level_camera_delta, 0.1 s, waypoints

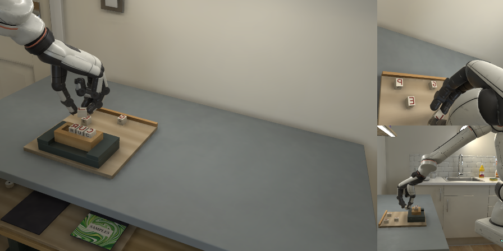R -232 439 812, 3 100 2, 83 -4 56, 15, tips 23 48 176, 33 82 177, 9 87 178, -14 58 85, -30 58 76. Camera 539, 5 50 87, 99 -10 0

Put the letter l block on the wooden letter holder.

R496494492500484500486t499507498i500499500m500493498r500501496l500501497
